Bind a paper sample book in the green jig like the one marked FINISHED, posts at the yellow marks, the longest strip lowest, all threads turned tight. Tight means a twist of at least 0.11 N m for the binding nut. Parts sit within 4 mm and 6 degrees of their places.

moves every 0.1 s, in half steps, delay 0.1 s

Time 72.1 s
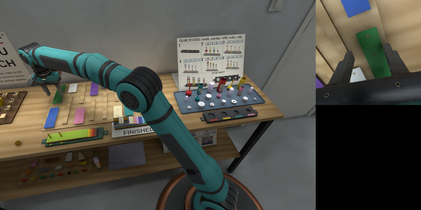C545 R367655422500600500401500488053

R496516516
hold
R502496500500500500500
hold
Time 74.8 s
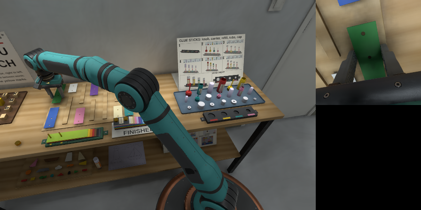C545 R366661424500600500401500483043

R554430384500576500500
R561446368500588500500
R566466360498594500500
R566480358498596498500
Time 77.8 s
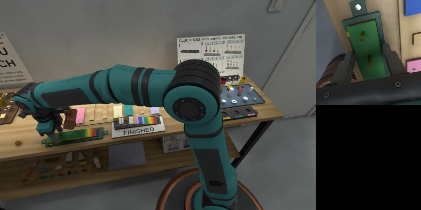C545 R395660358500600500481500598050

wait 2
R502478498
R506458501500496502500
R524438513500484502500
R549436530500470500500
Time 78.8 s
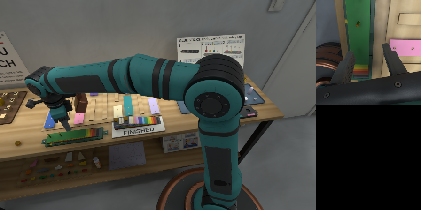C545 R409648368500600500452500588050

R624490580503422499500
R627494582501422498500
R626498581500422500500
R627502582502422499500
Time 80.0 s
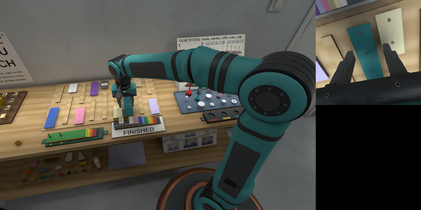C545 R465657404500600500402500483050

R507504503500498500500
hold
R502498498
R500500498
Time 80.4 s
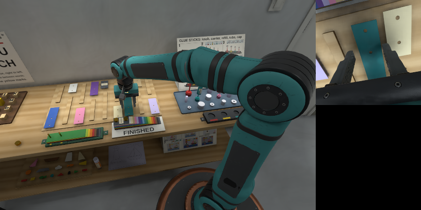C545 R466659405500600500402500480050

R500508498
R502520500
R502524500
R502520498
R502510498
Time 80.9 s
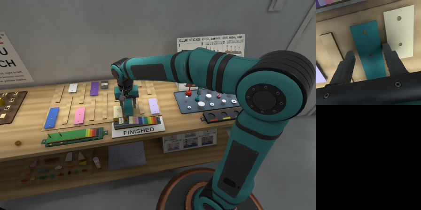C545 R466662405500600500402500480050

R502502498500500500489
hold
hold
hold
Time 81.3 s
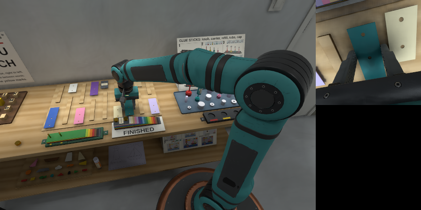C545 R466663405500600500402500480043

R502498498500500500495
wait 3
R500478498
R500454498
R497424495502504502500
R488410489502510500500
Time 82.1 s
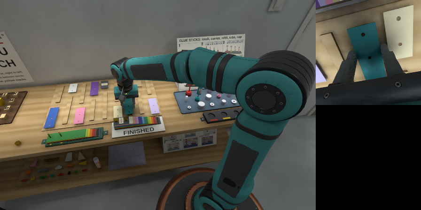C545 R466659405500600500402500480043

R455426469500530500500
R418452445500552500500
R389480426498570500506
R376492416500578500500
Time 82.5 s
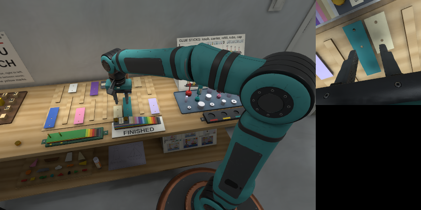C545 R458648400500600501400500500039

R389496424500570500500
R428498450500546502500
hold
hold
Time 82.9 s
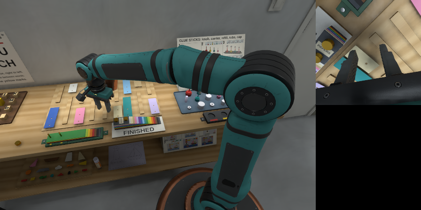C545 R440648388501600501407500536040

hold
R505496502500498500510
R519494520500488500500
R539492545500474500500
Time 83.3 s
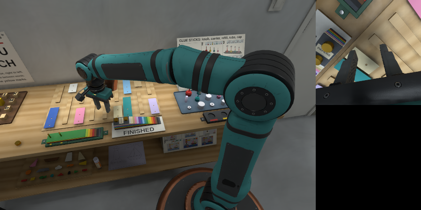C545 R441647388500600501407500536050

R566494578500454500500
R584498601500440500500
R593518613500436500500
R590538608500438500500
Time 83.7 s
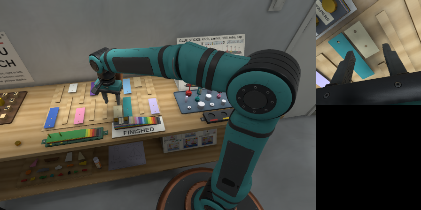C545 R451647402500600500401500510050

R571560582500452500500
R548566554500468500500
R523548525502484500500
hold
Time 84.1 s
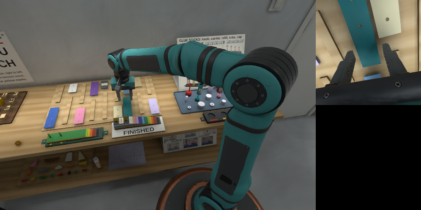C545 R462657415500600499401499484050

R504504501
hold
hold
hold
hold
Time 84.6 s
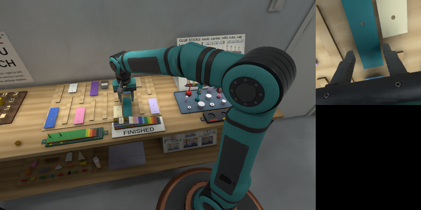C545 R463659416500600500402500482050

R500510498
R500522498
R500526500
R502520500
R502510498
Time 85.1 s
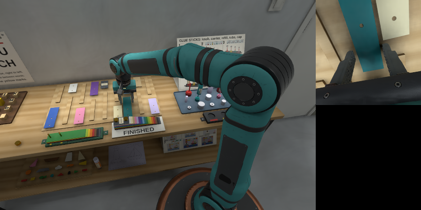C545 R462662416500600500402500482050

R502502498500500500490
hold
hold
hold
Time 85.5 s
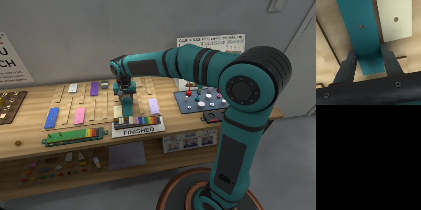C545 R463663416500600500402500482043

R502498498500500500495
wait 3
R502474498
R500450498
R497420493500504500500
R487410483500512500500
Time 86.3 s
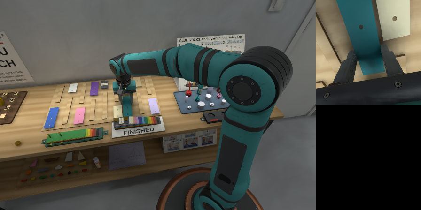C545 R462660416500600500402500482043

R456426452500538500500
R424454419500564500500
R400482395500584500500
R392494386498590500500
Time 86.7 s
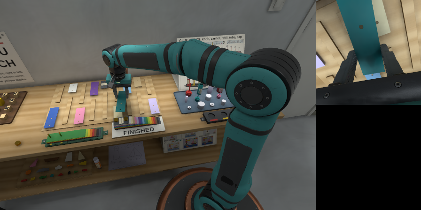C545 R456648410500600501400500500043

R390498384498592502500
R389498383499594502500
R389500382499594503500
R387502383498594501500
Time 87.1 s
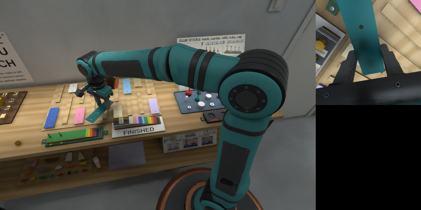C545 R437647390500600501414500552043

R389504384498592501500
R394510388499590501500
R409516403499576502500
R429520425499560502500
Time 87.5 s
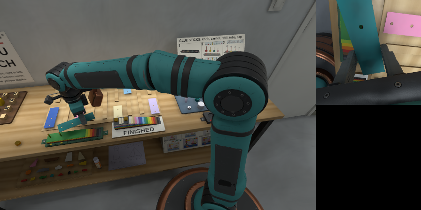C545 R418648371500600501454500589043

R457516454497536501500
hold
hold
hold
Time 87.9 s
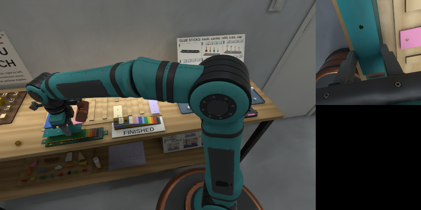C545 R409651361500600500480500598043

hold
R502502500
R502508500500502500500
R502512498
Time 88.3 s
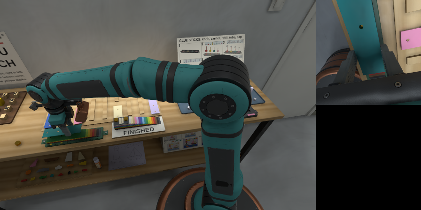C545 R409652361500600500480500598043

R502514498
R502520498
R502528498
R502530498
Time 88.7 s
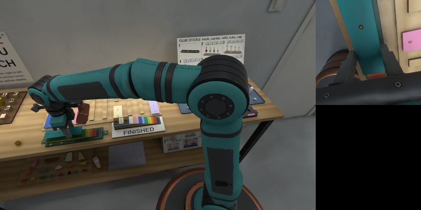C545 R409655361500600499481501598043

R500526498
hold
R502506498500500500510
R502500500500500500508
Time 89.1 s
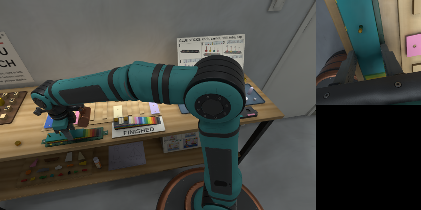C545 R409659361500600499481501598043

hold
hold
R502496498
hold
